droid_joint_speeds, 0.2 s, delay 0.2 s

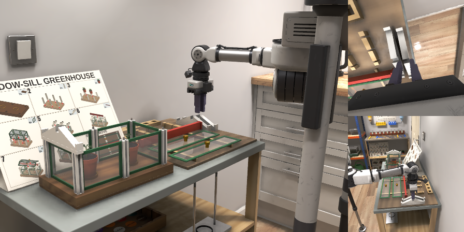R joints 69 93 -90 85 93 -90 16, 757 -257 82, 0 0 -100, 0 -100 0, 21. Torso joints 604. Base. Camera -202 957 446, 65 -72 -25, -74 -67 1

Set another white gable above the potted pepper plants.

[-0.03, -0.06, -0.07, 0.00, -0.09, 0.03, 0.02, 0.81, 0.000, 0.000, 0.000, 0.00]
